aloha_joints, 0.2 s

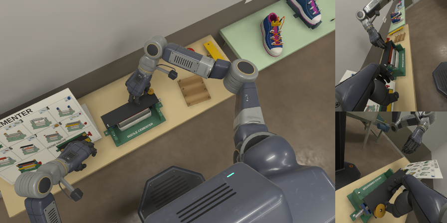R joints 28 74 -81 66 107 -82 -75, 501 -63 1002, 0 0 -100, -35 94 0, 30, tips 17 28 123, 24 73 126, 6 73 125, -10 40 66, -21 39 59. L joints 81 47 -70 120 78 -94 -32, 362 223 1040, 0 0 -100, -51 86 0, 34, tips 15 -22 125, 21 -71 126, 4 -71 126, -12 -72 122, -27 -74 109. Torso joints 661. Base. Camera 140 46 1908, 26 -18 -95, -49 -87 2
[1.416, 0.813, -1.217, 2.097, 1.360, -1.639, -0.556, 0.35, 0.015, -0.022, 0.125, 0.021, -0.071, 0.126, 0.004, -0.071, 0.126, -0.012, -0.072, 0.122, -0.027, -0.074, 0.109, 0.482, 1.287, -1.405, 1.157, 1.866, -1.426, -1.317, 0.32, 0.017, 0.028, 0.123, 0.024, 0.073, 0.126, 0.006, 0.073, 0.125, -0.010, 0.040, 0.066, -0.021, 0.039, 0.059, 0.661, 0.000, 0.000, 0.000]

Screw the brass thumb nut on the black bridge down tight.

[1.419, 0.812, -1.217, 2.102, 1.361, -1.641, -0.555, 0.35, 0.015, -0.023, 0.125, 0.021, -0.071, 0.126, 0.004, -0.071, 0.126, -0.012, -0.072, 0.122, -0.027, -0.074, 0.109, 0.491, 1.290, -1.390, 1.106, 1.869, -1.459, -1.372, 0.36, 0.012, 0.023, 0.123, 0.024, 0.073, 0.126, 0.006, 0.073, 0.125, -0.010, 0.040, 0.066, -0.021, 0.039, 0.059, 0.661, 0.000, 0.000, 0.000]
